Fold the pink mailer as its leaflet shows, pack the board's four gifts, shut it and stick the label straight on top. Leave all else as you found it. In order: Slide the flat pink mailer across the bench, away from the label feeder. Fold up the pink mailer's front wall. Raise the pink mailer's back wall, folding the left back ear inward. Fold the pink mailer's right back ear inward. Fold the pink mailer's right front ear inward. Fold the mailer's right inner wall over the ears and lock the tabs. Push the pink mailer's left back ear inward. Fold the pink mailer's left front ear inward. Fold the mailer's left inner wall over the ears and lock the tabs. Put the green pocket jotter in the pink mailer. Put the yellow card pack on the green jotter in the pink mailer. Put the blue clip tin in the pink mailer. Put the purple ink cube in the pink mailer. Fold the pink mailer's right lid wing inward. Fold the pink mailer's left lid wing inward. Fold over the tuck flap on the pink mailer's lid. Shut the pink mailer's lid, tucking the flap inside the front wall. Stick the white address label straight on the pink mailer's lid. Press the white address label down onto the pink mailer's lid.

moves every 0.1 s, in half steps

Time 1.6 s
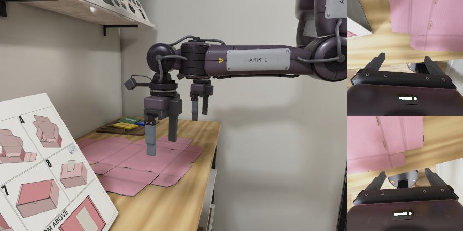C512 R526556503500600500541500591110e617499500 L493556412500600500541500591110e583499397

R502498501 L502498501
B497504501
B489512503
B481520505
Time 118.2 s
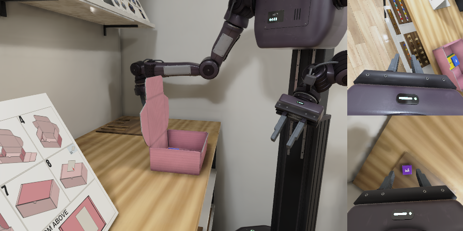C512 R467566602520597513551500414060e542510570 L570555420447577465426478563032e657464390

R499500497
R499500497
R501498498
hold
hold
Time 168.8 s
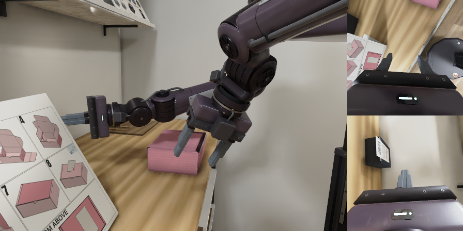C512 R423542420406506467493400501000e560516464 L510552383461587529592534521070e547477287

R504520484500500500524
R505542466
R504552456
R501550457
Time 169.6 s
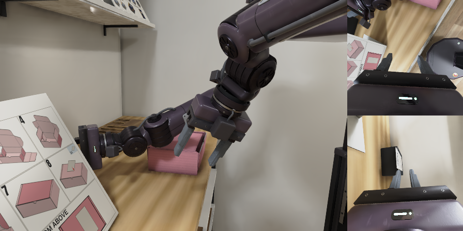C512 R420560406406506467493400502024e550518451 L510552384461587529592534521070e547477287

R460534469
R455526475
R458514481
R469504485
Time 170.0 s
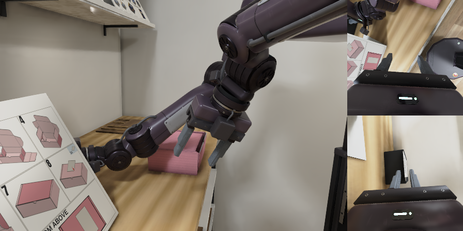C512 R410567400406506467493400502024e535514441 L510552384461587529592534521070e547477287

R485498494
hold
hold
R503496502500500500476
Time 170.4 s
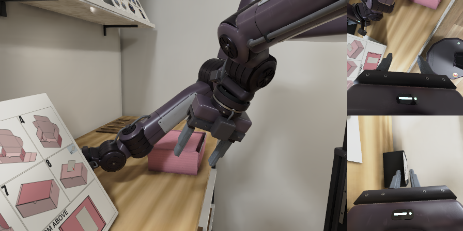C512 R408567400406506467493400501024e532513440 L511552384461587529592534521070e547477287

hold
hold
hold
hold
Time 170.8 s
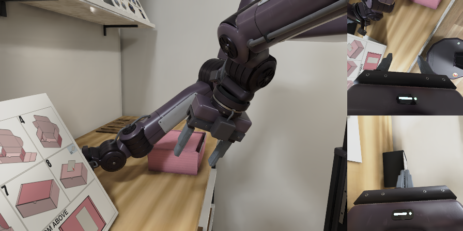C512 R408566400406506467493400502000e532513440 L510552384461587529592534521070e547477287

hold
hold
hold
R507474504
R512446507
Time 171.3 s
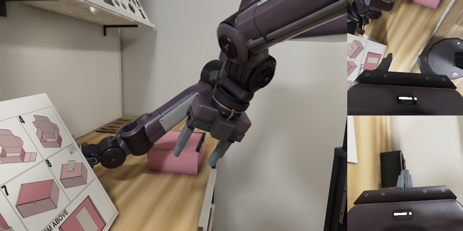C512 R408563400406506467493400501000e534513441 L510552383461587529592534521070e547477287

R524432514
R529432521
R523442533
R517454544
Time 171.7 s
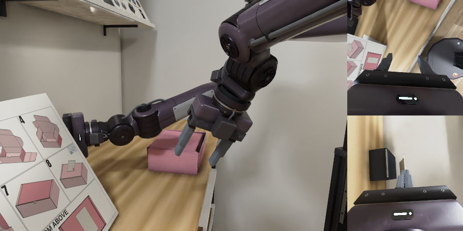C512 R413550406406506467493400501000e545517451 L511552384461587529592534521070e547477287

R514462553e526500535
R513464558
R515464559
R515468554
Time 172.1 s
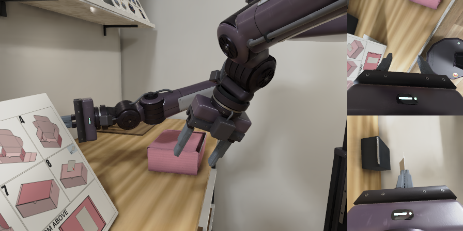C512 R416542419406506467493400501000e552516460 L510552384461587529592534521070e547477287

R509480533
R503492511
hold
hold
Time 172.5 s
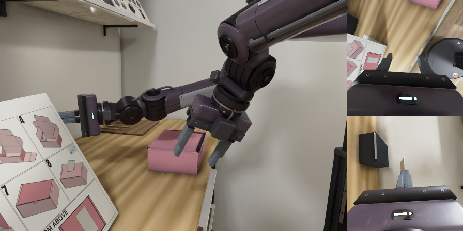C512 R416541421406506467493400501000e553516463 L510552384461587529592534521070e547477287

hold
L503498499 B499500492
B498499479
B497498464
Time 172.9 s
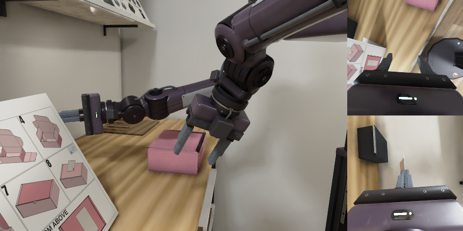C512 R418541429404506471493400502000e556516465 L510552387462587531592534517070e544477289

B496497451
B495496441
B494496434
B493496430
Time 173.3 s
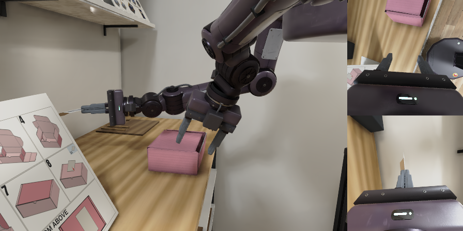C512 R430541464401506489493400503000e570516473 L513552406468587537594534499070e529477302

B493496429
B494496432
B495497438
B495497448
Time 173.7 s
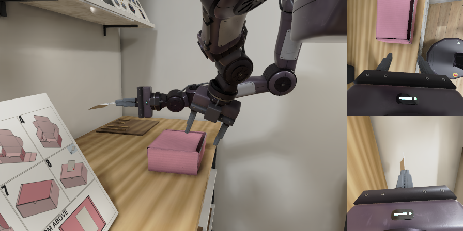C512 R450541498401506509494400504000e590516479 L519552425476587543592534481070e514477320

B496498460
B498499474
B499499489
hold
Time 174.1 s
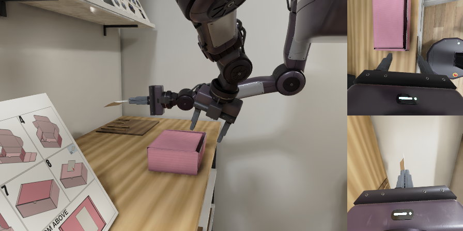C512 R457541508401506516495400505000e598516480 L522552430479587544591534475070e509477328

hold
hold
hold
R541498475502492501500
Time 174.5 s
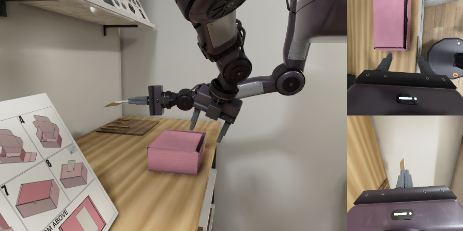C512 R458541507401506515495400504000e598516480 L522552430479587544591534475070e509477328

R577498452501482503500 L500498500501496498460
R594498443501478503500 L491496511504482489460
R592496442503478504500 L480496523507466479460
R592500442503478504500 L473496528507458474500
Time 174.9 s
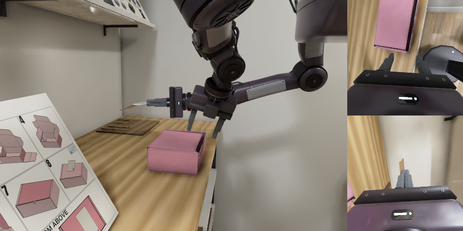C512 R478541495400504500496400502000e616512483 L519551434481588544597525493054e509479330

R590500442500478504500 L473496528507456474460
R590500442500476504500 L473496528507456474460
R591498441503476504500e566462509 L474494529508456473467e502514524
R593498440503478504500 L474494529508456473500e502512524
